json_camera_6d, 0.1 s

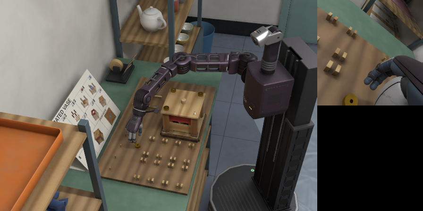R -103 152 1917, 4 73 68, -51 60 -62, 36, tips 12 15 104, 20 64 105, 6 64 105, -8 34 55, -18 33 50. Base. Camera 1468, -4 -74 -67
{"arm": {"position": [-0.103, 0.152, 1.917], "rotation": [0.858, 0.321, -0.401, -0.512, 0.597, -0.617], "gripper": 0.036, "thumb": [0.012, 0.015, 0.104], "index": [0.020, 0.064, 0.105], "middle": [0.006, 0.064, 0.105], "ring": [-0.008, 0.034, 0.055], "little": [-0.018, 0.033, 0.050]}, "base": [0.000, 0.000, 0.000]}

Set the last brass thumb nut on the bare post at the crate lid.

{"arm": {"position": [-0.103, 0.159, 1.923], "rotation": [0.858, 0.321, -0.402, -0.513, 0.591, -0.623], "gripper": 0.036, "thumb": [0.013, 0.015, 0.104], "index": [0.020, 0.064, 0.105], "middle": [0.006, 0.063, 0.105], "ring": [-0.008, 0.034, 0.055], "little": [-0.018, 0.032, 0.050]}, "base": [0.000, 0.000, 0.000]}
